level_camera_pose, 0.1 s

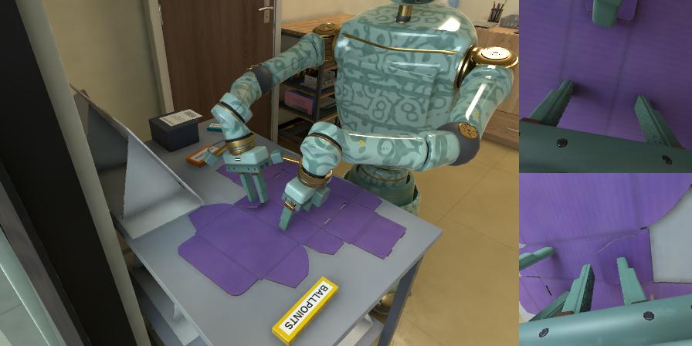R -4 505 658, 28 93 -26, -69 38 61, 30. L 86 517 606, -19 97 17, 66 0 75, 79. Base. Camera 534, 0 55 83, 100 0 0
R499626415528593474431538561030 L521629401481597517566500575079 B500500500

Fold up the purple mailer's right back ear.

R495617418519597483427525563045 L521632402482597517567499575079
